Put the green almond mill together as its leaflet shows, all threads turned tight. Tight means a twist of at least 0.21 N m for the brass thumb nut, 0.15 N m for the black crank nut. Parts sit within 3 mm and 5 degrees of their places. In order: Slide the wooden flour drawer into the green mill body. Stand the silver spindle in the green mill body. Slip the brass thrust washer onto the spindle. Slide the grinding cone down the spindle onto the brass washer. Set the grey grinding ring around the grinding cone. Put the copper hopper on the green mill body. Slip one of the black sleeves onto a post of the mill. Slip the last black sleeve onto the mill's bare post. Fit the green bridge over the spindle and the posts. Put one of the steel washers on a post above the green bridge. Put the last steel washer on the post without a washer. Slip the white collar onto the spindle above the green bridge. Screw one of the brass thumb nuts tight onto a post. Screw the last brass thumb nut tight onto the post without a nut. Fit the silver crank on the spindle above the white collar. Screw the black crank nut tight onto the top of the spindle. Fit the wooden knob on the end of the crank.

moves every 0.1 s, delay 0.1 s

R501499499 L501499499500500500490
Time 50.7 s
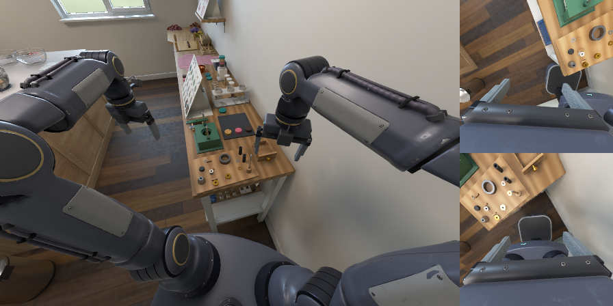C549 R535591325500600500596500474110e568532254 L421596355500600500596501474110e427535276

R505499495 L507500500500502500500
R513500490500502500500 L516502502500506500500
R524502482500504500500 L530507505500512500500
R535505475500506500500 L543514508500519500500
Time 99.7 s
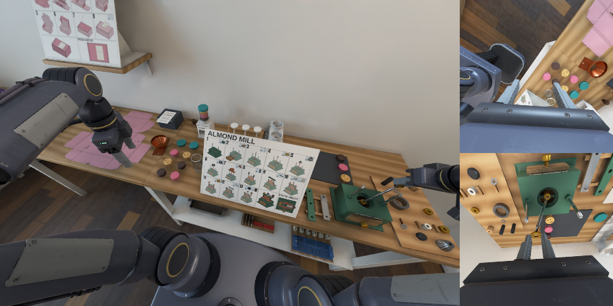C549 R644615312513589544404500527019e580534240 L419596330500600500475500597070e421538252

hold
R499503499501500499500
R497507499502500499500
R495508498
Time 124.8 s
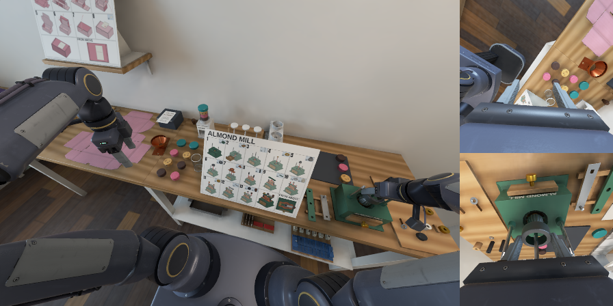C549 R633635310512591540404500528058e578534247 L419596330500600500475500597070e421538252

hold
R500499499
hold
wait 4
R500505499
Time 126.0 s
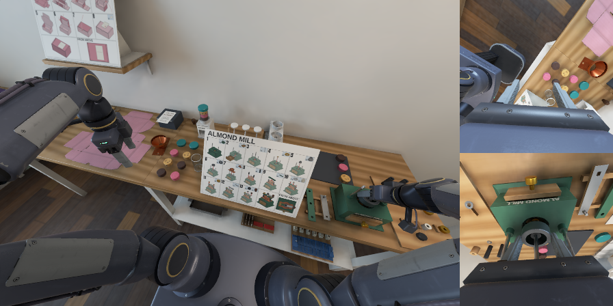C549 R633640311512591540404500528058e579535251 L419596330500600500475500597070e421538252

R500509499
R500505499500500500500
hold
hold
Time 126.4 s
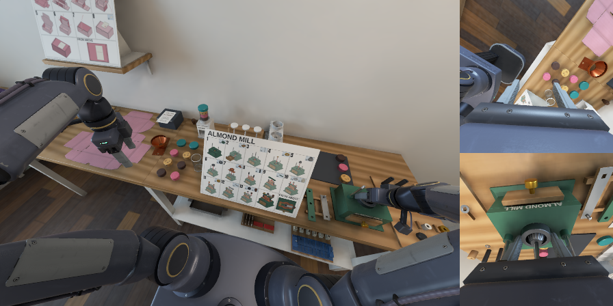C549 R633644310511591540404500527058e581536254 L419596330500600500475500597070e421538252

R500499499500500500510
R500499499500500500507
hold
hold
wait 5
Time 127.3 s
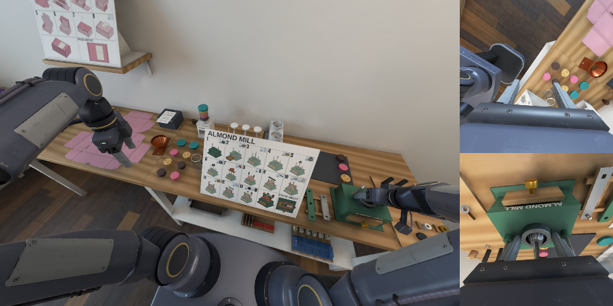C549 R633644310511591540404500527065e581536254 L419596330500600500475500597070e421538252

hold
R499489500 L497504508500500500530
R499476500 L494509519500499500500
R499460500 L491518531500498500500
R500450499 L489524541500497500500
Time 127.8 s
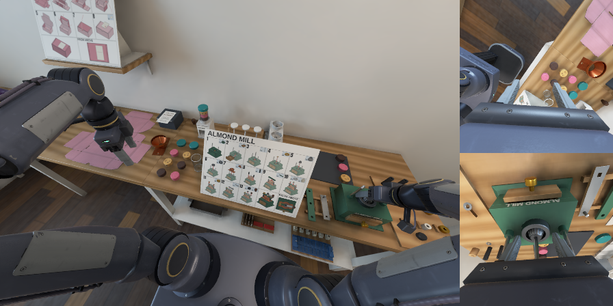C549 R633639311511591540404500527065e579535251 L418598334500600500475500597070e422536257

R500445499 L487529547500496500500
R499447498500499500500 L487531549501496501500
R496454493498497501500 L487532549501496501500
R494461486496495501500 L487531549501495500500
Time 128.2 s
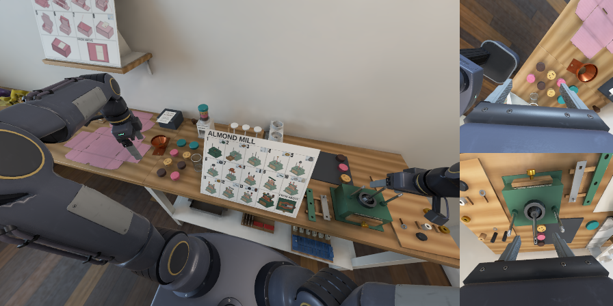C549 R633621311511591540404500527065e580534232 L415608350501600499471501596100e429535278

R491470479494491501500 L486532550501495500500
R487479473492486501500 L486531549501495500500
R482484464487479501500e510511478 L487531549501496501500
R479486457483473500500e509511481 L487531549501496501500
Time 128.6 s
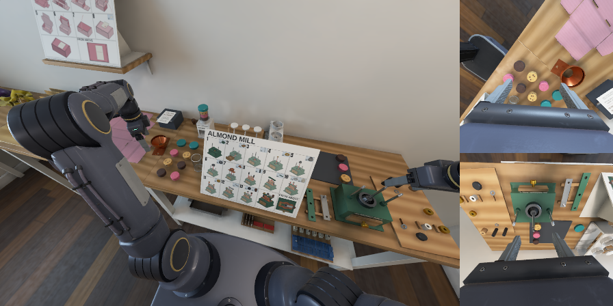C549 R629605303505594534401500515065e586540216 L409623373501600499463501593100e433542303

R478487455482471499500e508510483 L488531548501496500500
R479487455483471498500e506510484 L488530547501496500500
R483489463486477497500e504509486 L489526540
R486491469489482497500e503508487 L492524532501498500500
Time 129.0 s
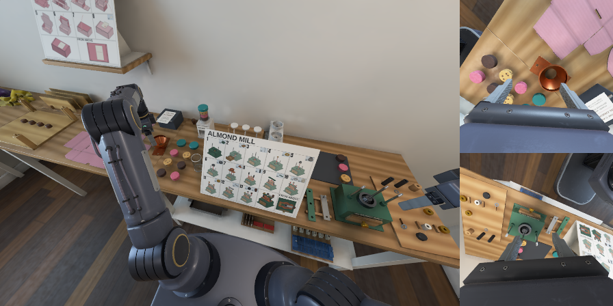C549 R621599286498599512403501477065e590545207 L404636394500600499458501591100e433558324

R490494478493488498500 L495518521
R493496485496493499500 L497512512
L499506505
R498499497 L500502501
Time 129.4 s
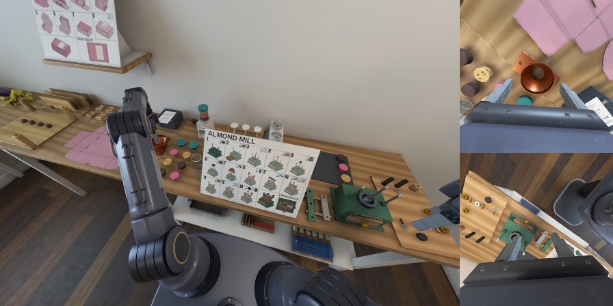C550 R617596277500600501408501460065e591548202 L402644403500600499456501590100e431570333

hold
L500499499
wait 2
R500500499 L499499499
hold
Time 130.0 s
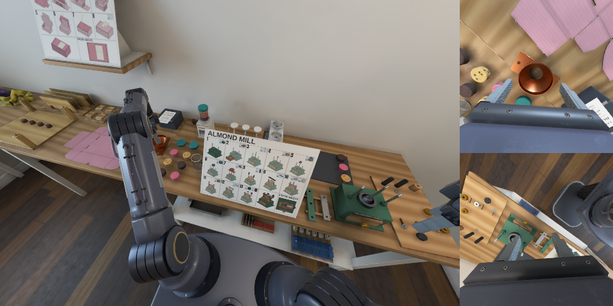C549 R616596276500600500409500458065e591548202 L402645404500600500456500590100e431571334

R500501499
hold
hold
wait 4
L500508498
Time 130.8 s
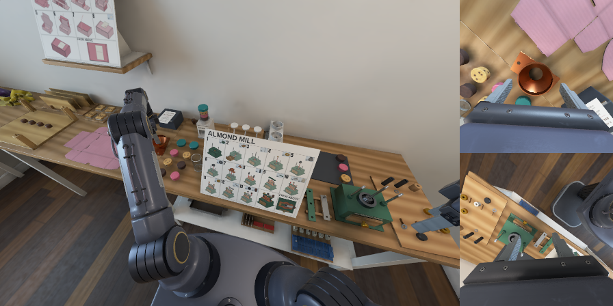C549 R616596276500600500409500458065e591548202 L401645404500600500456500590100e431571334

L501518498
L501523498
L501522499
L500513499
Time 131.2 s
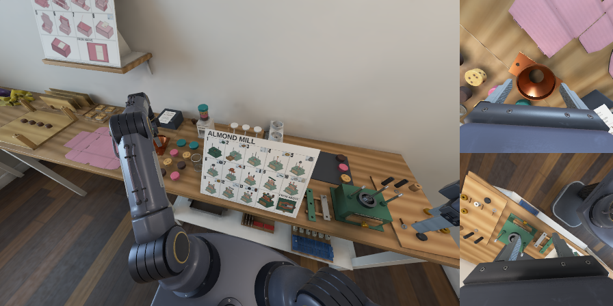C549 R616596276500600500409500458065e591548202 L402651404500600500456500590100e431572335

R500499498
hold
L500499499501500500493
hold
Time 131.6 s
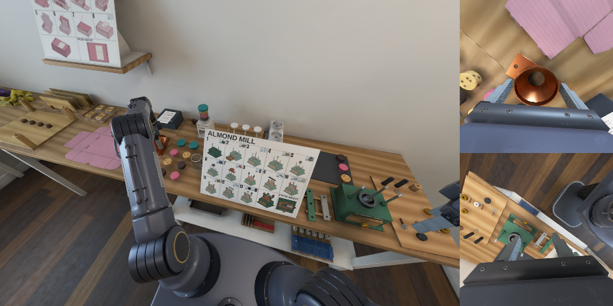C549 R616596275500600500409500458065e591548202 L402655404500600500456500590100e431573335

L500499499
hold
hold
L500499499500500500493
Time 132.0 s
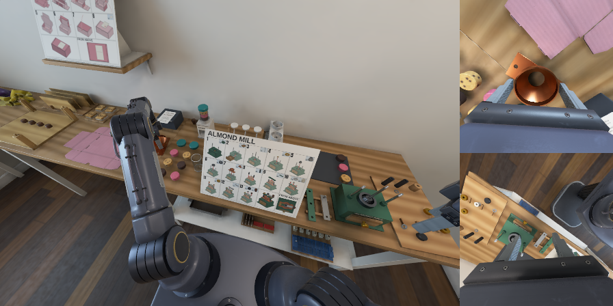C549 R616596275500600500409500458065e591548202 L402655404500600501456500590093e431573335

hold
L500499499500500500493
hold
hold
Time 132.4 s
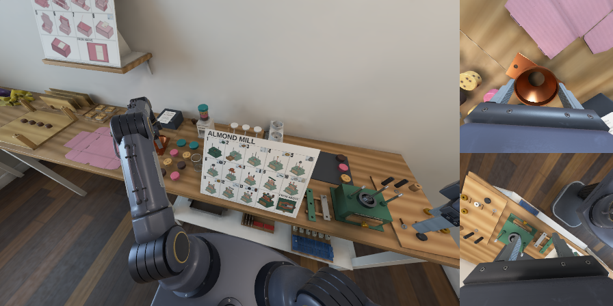C549 R616596275500600500409500458065e591548202 L402655404500600501456500590088e431573335

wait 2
L500488499
L501475497
L506464492
L512461485
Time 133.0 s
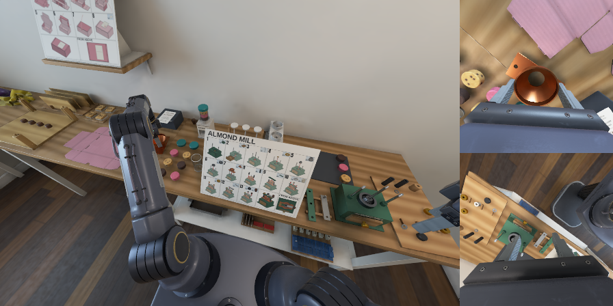C550 R616596275500600500409500458065e591548202 L402652404500600500456500590087e431571334

L520464476
L526470468500499500500
L532476461
L536477456
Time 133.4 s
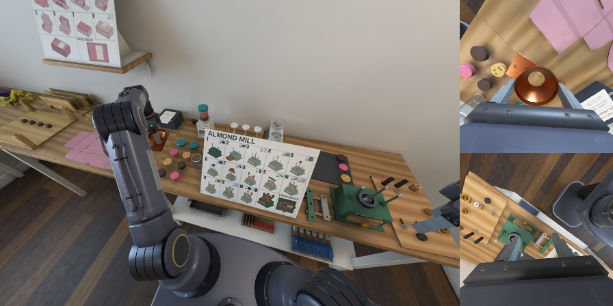C550 R616596275500600500409500458065e591548202 L408638396500600501456499590087e435556323

L538477454499500500500
L540477453
L539477454
L539477453
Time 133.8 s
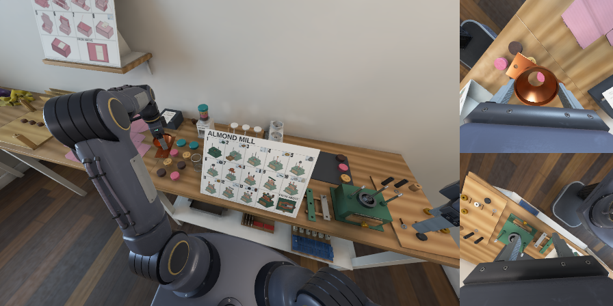C549 R616596275500600500409500458065e591548202 L425628376500600501456499590087e438540304

L539477453
L539478454
L539477453
L539477453
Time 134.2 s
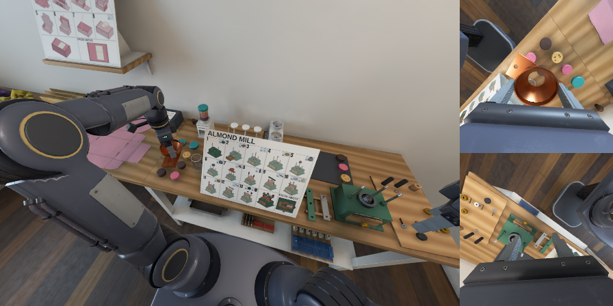C549 R616596276500600500409500458065e591548203 L439620359500600501456499590087e433534283

L540478453
L539482454
L534488459
L529493465
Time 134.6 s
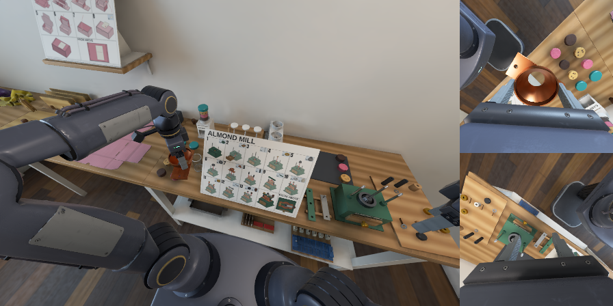C549 R616596276500600500409500458065e591548203 L457610337500600501456499590087e423536268

L522497474
L514499484
L507499492
hold
